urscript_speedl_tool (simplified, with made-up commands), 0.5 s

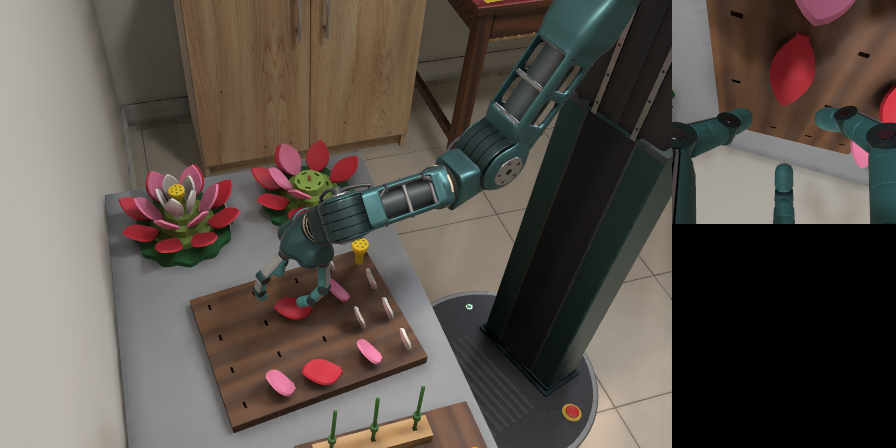R -60 937 712, -37 92 -13, 16 -8 -98, 64, tips 0 -40 153, 35 20 153, -35 20 153. Base. Camera 1057, 2 74 68, 100 -3 0

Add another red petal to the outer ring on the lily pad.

speedl(in_tool([0.000, 0.004, 0.008, 0.01, -0.01, 0.00]), a=5)
rq_move(146)
set_thumb([0.000, 0.000, 0.000])
set_index([0.000, 0.000, 0.000])
set_middle([0.000, 0.000, 0.000])
set_base([0.000, 0.000, 0.000])
